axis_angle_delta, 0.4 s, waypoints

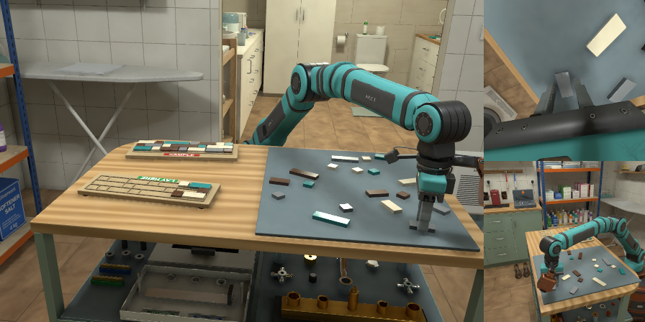R 1047 68 28, 0 0 -100, -84 54 0, 36. Camera 1756 -537 492, -90 25 -37, 26 97 2

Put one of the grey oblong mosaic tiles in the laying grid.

position: -0.1 0.0 0.0; gripper: 0.0
